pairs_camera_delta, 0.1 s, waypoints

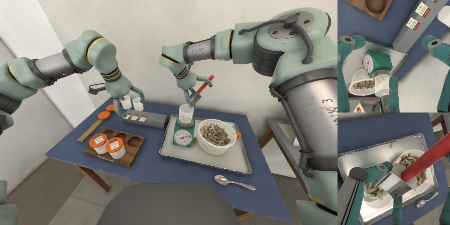R 133 -103 573, 52 37 77, 55 55 -63, 89, tips 0 -11 147, 68 41 144, -54 42 145. L -176 -37 504, 8 56 83, -74 -53 42, 96, tips 0 56 146, 48 -28 147, -49 -28 146. Base. Head 0 40. Camera 1368, 0 -76 -65

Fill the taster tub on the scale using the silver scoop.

R: position x=+0 y=+0 z=+0 rotation rx=-0.1 ry=-0.4 rz=+0.4 grip=-14 thumb thumb_x=+0 thumb_y=+22 thumb_z=-14 index index_x=-2 index_y=-10 index_z=+2 middle middle_x=+5 middle_y=-21 middle_z=+2 | L: position x=-1 y=+0 z=+0 rotation rx=+0.1 ry=-0.4 rz=+0.5 grip=+1 thumb thumb_x=+0 thumb_y=+0 thumb_z=+0 index index_x=+0 index_y=+0 index_z=+0 middle middle_x=+0 middle_y=+0 middle_z=+0 | base forward=+0 left=+0 turn_left=+0.0 | head pan=+0.1 tilt=+0.0
